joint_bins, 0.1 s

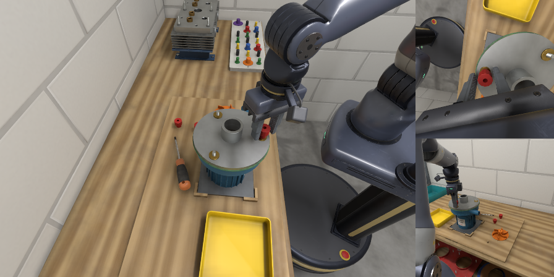R joints -53 25 84 0 71 86, 327 349 213, 0 0 -100, 55 84 1, 35. Torso joints 518. Base. Camera 262 693 596, 33 -52 -78, -85 -53 0

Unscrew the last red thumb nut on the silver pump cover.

128 128 128 127 128 175 82 128 128 128 128
